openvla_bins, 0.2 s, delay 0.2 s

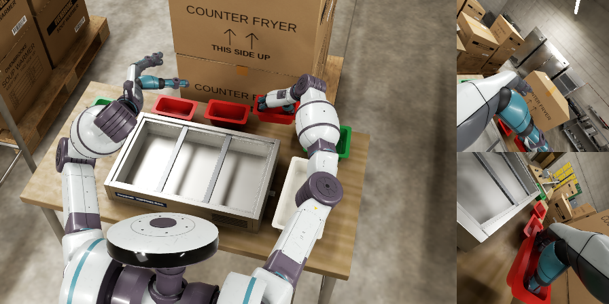R 196 -163 2093, 10 28 95, -97 -17 16, 92, tips 15 9 155, 31 125 153, 6 117 158. L -164 -228 1492, 82 -31 49, 57 59 -58, 119, tips 21 13 152, 30 -130 154, 6 -130 154. Base. Camera 1678, -2 -62 -78

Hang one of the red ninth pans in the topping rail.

110 145 105 128 130 131 255 128 128 128 128 128 128 128 128 128 128 128 128 128 128 128 255 128 128 128 128 128 128 128 128 128 128 128 128
